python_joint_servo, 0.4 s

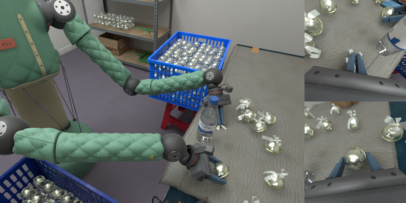R joints 70 -2 -76 49 52 -31 -164, 1075 285 781, 63 55 -55, 65 -76 0, 62. L joints 34 21 13 81 46 -85 136, 947 509 775, 61 -42 -68, -56 -83 0, 6. Torso joints 565. Camera 1159 -129 1380, -55 54 -64, 69 72 1
right.servo_j([1.228, -0.040, -1.325, 0.847, 0.909, -0.546, -2.870])
right.gripper.move(0.062)
left.servo_j([0.591, 0.370, 0.232, 1.411, 0.811, -1.491, 2.371])
left.gripper.move(0.006)
torso.move(0.565)

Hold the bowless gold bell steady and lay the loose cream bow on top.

right.servo_j([1.229, -0.041, -1.325, 0.843, 0.913, -0.546, -2.874])
right.gripper.move(0.056)
left.gripper.move(0.007)
